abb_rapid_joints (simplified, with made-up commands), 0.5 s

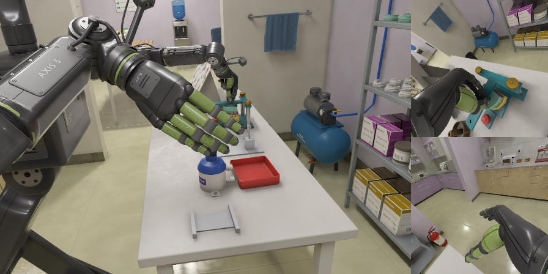R joints 93 80 -62 142 55 -106 141, 418 -344 328, 73 18 -66, 24 -97 0, 96, tips 15 -12 123, 21 106 124, 4 106 125, -13 107 122, -28 104 102. L joints 80 52 -77 79 46 -87 80, 593 428 119, -1 1 -100, -58 -82 0, 22, tips 22 -27 124, 18 -65 125, 0 -63 125, -10 -41 62, -22 -40 56. Torso joints 435. Base. Camera 355 -784 497, 9 91 -41, 99 -13 -6
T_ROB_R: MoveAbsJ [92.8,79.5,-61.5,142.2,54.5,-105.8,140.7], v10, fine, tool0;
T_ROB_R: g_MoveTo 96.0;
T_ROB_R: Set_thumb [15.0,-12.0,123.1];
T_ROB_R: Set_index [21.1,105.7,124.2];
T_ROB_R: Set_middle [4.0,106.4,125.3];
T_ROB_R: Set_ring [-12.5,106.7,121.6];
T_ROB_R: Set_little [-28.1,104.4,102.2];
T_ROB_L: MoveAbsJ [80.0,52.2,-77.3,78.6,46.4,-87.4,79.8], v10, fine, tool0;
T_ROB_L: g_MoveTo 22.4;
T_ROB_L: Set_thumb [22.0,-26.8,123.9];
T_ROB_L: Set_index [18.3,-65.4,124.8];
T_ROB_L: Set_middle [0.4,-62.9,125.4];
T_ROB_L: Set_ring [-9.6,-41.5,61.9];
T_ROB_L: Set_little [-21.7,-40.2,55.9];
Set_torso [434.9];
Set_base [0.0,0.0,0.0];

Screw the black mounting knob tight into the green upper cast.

T_ROB_R: Set_thumb [14.9,-12.0,123.1];
T_ROB_R: Set_index [21.1,105.6,124.2];
T_ROB_R: Set_ring [-12.6,106.7,121.6];
T_ROB_L: g_MoveTo 8.8;
T_ROB_L: Set_thumb [12.2,-37.1,121.4];
T_ROB_L: Set_index [23.9,-56.2,123.4];
T_ROB_L: Set_middle [8.2,-59.5,122.8];
T_ROB_L: Set_ring [-9.6,-41.5,61.2];
T_ROB_L: Set_little [-21.4,-40.2,55.5];
Set_base [0.1,-0.1,0.0];
